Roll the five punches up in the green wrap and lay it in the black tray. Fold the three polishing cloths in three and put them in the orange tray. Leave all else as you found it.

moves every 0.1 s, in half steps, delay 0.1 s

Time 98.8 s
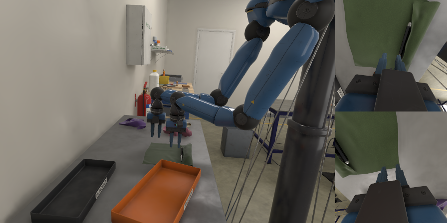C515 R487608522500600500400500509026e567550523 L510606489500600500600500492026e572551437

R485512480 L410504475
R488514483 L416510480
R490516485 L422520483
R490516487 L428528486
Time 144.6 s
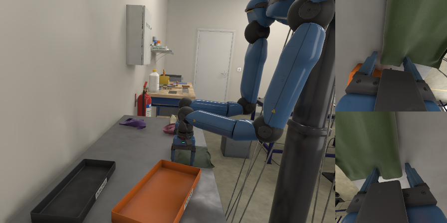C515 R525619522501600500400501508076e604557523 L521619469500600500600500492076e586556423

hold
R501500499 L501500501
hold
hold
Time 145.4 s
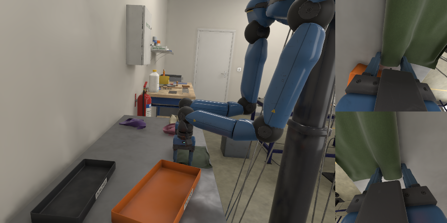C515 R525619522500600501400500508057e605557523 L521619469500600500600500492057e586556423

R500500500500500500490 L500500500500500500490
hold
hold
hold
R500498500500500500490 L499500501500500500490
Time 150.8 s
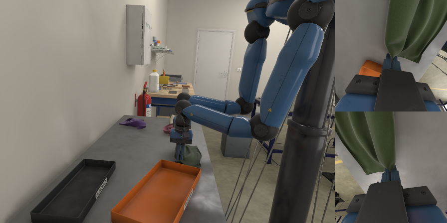C515 R521611522500600500400500508007e601557522 L517611470500600500600500492006e583556425

R497488500 L497488500
R497492500 L497492500
R499494499497500500500
hold
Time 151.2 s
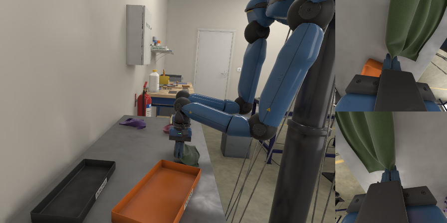C515 R520610522500600500400500508007e600557522 L516610470500600500600500492006e582555425

R500498500500500500500
hold
hold
hold
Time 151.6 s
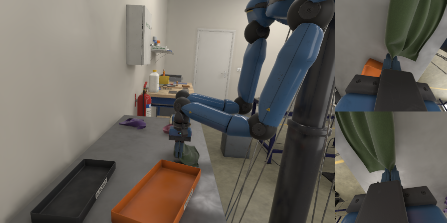C515 R520610522500600500400500508007e600557523 L516610470500600500600500492006e582555425

hold
hold
hold
hold
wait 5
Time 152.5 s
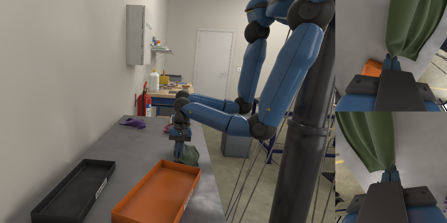C515 R520610522500600500400500508007e600557522 L516610470500600500600500492006e582555425

hold
hold
hold
hold
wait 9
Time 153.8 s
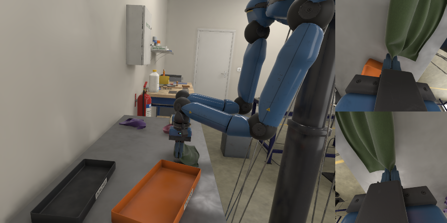C515 R520610522500600500400500508007e600557523 L516610470500600500600500492006e582555425

hold
hold
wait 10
R500492500 L499492499
R497486500 L497486500
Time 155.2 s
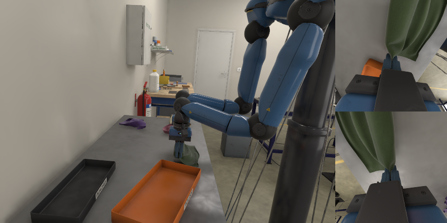C515 R520610522500600500400500508007e600557523 L516610470500600500600500492006e582555425

R493480502 L493478502
R490474502 L487472502
R486466500 L484466502
R483464500 L483464500
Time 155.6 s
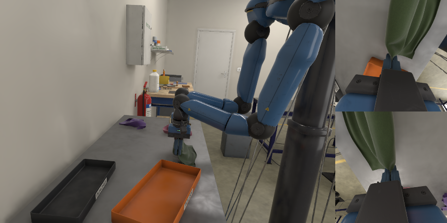C515 R519606522500600500400500508007e598557523 L514606471500600500600500492006e581555426

R480462500 L482462502
R480464500 L480462503
R482468502 L480468500
R480472503 L480472500
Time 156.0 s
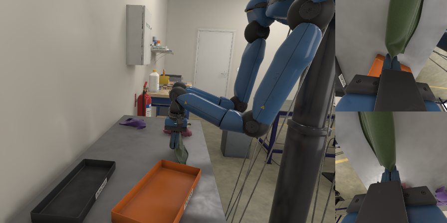C515 R514598522500600500400500508007e593557522 L510598471500600500600500492006e577554429

R476476502 L477476500
R475478501 L473480502
R470480502 L469482503
R468482502 L466480503
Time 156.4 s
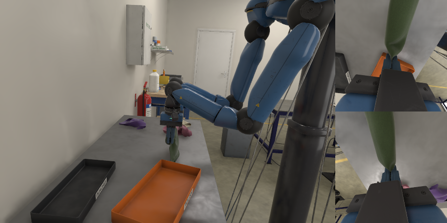C515 R509593522500600500400500508007e585555523 L504593471500600500600500492006e570551432

R468484502 L468482502
R472486503 L472484501500500500500
R479488502 L479488502
R486490500 L487492502
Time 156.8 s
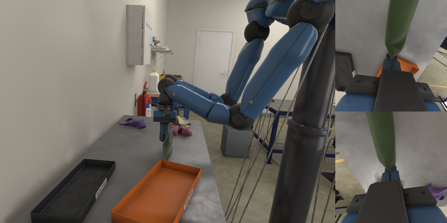C515 R502590523500600500400500508007e578553523 L497590472500600500600500492006e564549434

R494494500 L494494500
hold
hold
hold
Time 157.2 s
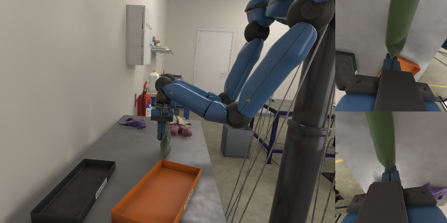C515 R500589523500600500400500508007e577553523 L496589472500600500600500492006e564549434

hold
hold
R503496500
hold
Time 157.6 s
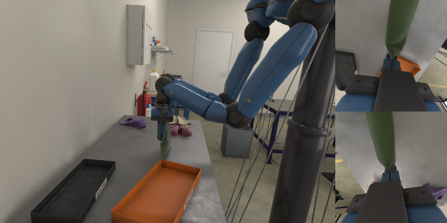C515 R500589523500600500400500508007e577553523 L496589472500600500600500492006e564549434

hold
hold
hold
hold
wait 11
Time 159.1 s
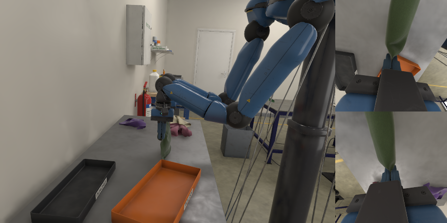C515 R500589523500600500400500508007e577553523 L496589472500600500600500492006e564549434

hold
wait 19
R503498500 L503498500
R510504498 L510504498
R517510497 L518510498
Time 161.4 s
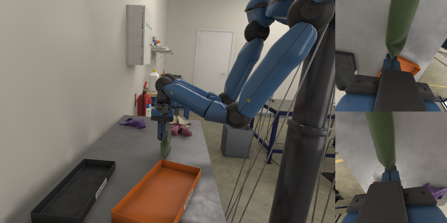C515 R501590523500600500400500508007e578553523 L496590472500600500600500492006e564549434

R525514497 L527514498
R532518498501500501500 L534518499
R532518498 L535518498
R532516498 L534514497
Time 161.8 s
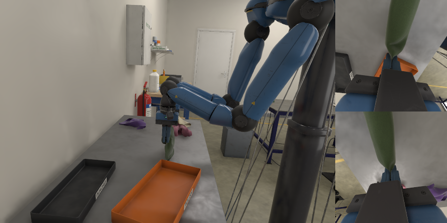C515 R506594523500600500400500508007e583555523 L502594472500600500600500492006e568551432

R531512497 L531514497
R531514497 L530514498
R530514498 L530514498
R531516499 L532514498
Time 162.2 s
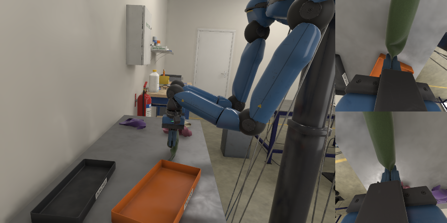C515 R514598522499600500400499508007e592557522 L509598471500600500600500492006e576554429

R532518498 L534518497
R534520497 L532520498
R532522498 L531522497
R530524498 L531524497
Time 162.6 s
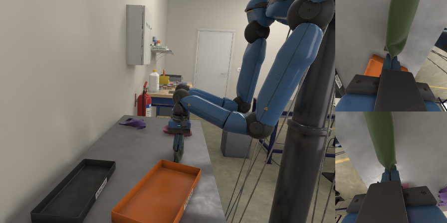C515 R521602521500600500400500508007e600557522 L516602471500600500600500492006e582555426

R527524498 L528524497
R527524498 L524524498
R523524497 L523524500
R521524498 L521524498
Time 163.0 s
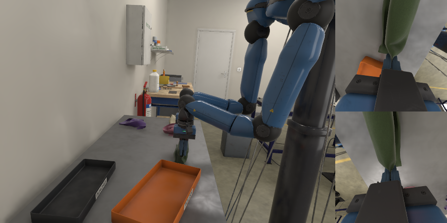C515 R526608521500600500400500508007e605557523 L521608470500600500600500492006e585556424

R517524500 L518524498
R514522500 L514522500
R513520498 L513520498
R510518498 L510518498
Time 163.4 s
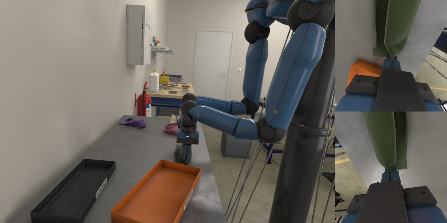C515 R529613521499600500400499508007e609557523 L525613470500600500600500492006e588557422

R507518498 L507518498
R504516499 L506516500
R503512500 L503512500
R501508501 L503510500
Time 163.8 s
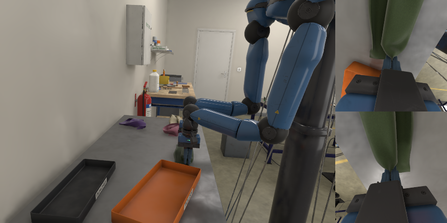C515 R530617521500600500400499508007e610557523 L526617470500600500600500492006e590557421

R501504501
hold
L500500500
hold
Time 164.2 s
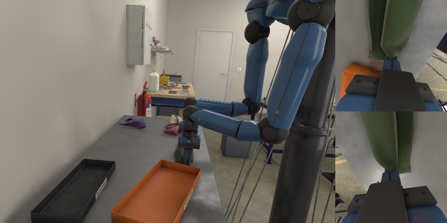C515 R530618521499600500400499508007e611557523 L526618470500600500600500492006e590557421

hold
hold
hold
hold
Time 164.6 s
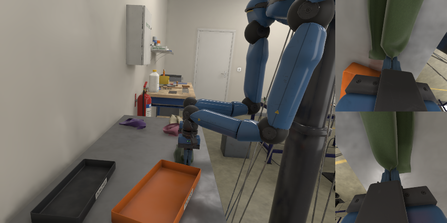C515 R530618521499600500400499508007e611557523 L526618470500600500600500492006e590557421

hold
hold
hold
hold
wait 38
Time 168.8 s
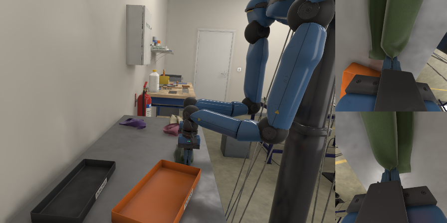C515 R530618521499600500400499508007e611557523 L526618470500600500600500492006e590557421

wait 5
R497500500499500496500 L497500500500500497500
R494500500498500493500 L494500500500500492500
R490498502498500487500 L489500500498500487500
R487498502498500482500 L486500500498500484500
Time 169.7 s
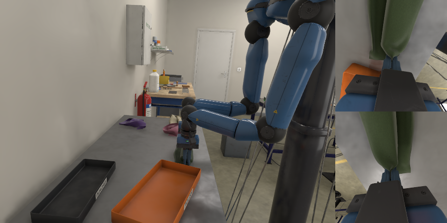C515 R529618521505600499400505508007e606557523 L525618470506600499599494492006e586556423

R483500500500500480500 L483500500500500480500
R482500502498500479500 L482498502500500477500
R482498502498502479500 L480498500498500479500
R482496502498502479500 L480498500497500480500
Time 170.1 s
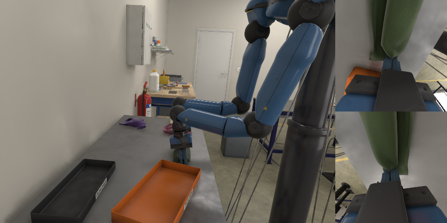C515 R526618521521598498403521508007e593557523 L521618470521598499597479492006e576554428

R483496500498500482500 L483498500498500482500
R484498502498500484500 L484498502498500484500
R486498500500500486500 L486498500498498484500
R486498500500500486500 L486498500500500486500
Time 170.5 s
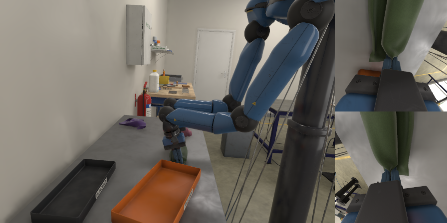C515 R522618521532595497406532508007e585555523 L518618470532595497594468492006e569551432

R484498502498500484500 L484498502500500486500
R484498502500500483500 L484498502498500484500
R483498500500500480500 L483496500497500480500
R483496500497500477500 L483496500497500477500
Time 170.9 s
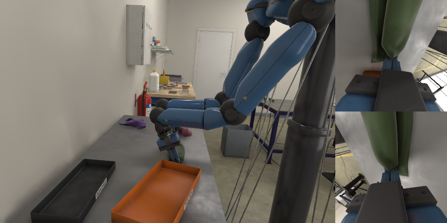C515 R519617522543590496410543508007e574552523 L515617470543590496590457493006e559546436

R484496502498500479500 L484496502500500480500
R489496503500500483500 L487496502500500483500
hold
hold
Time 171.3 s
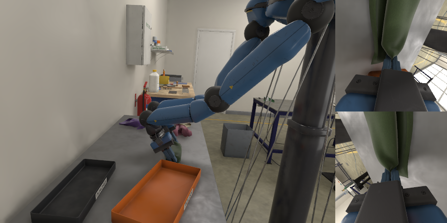C515 R516617522556583495417556507007e561547523 L512617471556583495582444493006e546536441

hold
R501498499500500500500
hold
hold
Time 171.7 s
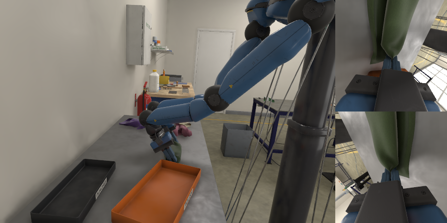C515 R516617522556583495417556507007e560546523 L512617471556583495583444493006e545536441

hold
hold
hold
R501500501
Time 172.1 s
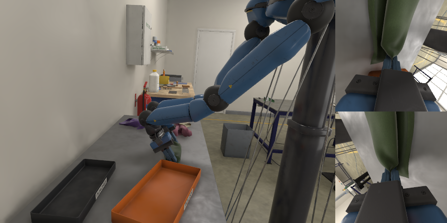C515 R516617522556583495417556507007e560546523 L512617471556583495583444493006e545536441

hold
hold
hold
hold
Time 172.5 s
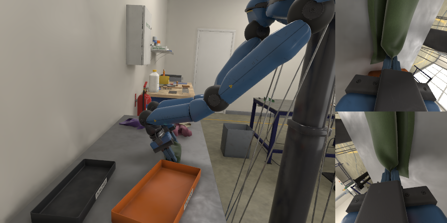C515 R516617522556583495417556507007e560546523 L512617471556583495583444493006e545536441

hold
hold
hold
hold
